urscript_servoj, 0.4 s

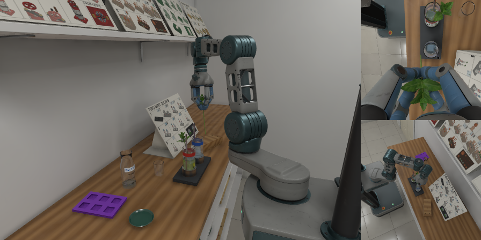R joints 37 7 6 91 15 93 -12, 401 -324 294, -11 13 -99, 67 -72 -17, 0, tips 0 -7 157, 9 0 157, 0 12 157, -8 0 156. Torso joints 582. Base. Camera 148 696 564, 32 -90 -31, -94 -33 -2
servoj([0.6388, 0.1308, 0.1092, 1.5811, 0.2615, 1.6254, -0.2128])
rq_move(255)
set_thumb([0.000, -0.007, 0.157])
set_index([0.009, 0.000, 0.157])
set_middle([0.000, 0.012, 0.157])
set_ring([-0.008, 0.000, 0.156])
set_torso([0.582])
set_base([0.000, 0.000, 0.0000])

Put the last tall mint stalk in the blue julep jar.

servoj([0.5591, 0.1238, -0.0313, 1.8015, 0.2599, 1.4360, -0.1903])
set_thumb([0.000, -0.001, 0.154])
set_index([-0.001, 0.001, 0.152])
set_middle([-0.001, 0.002, 0.152])
set_ring([0.005, 0.001, 0.149])
set_base([0.000, 0.000, 0.0001])
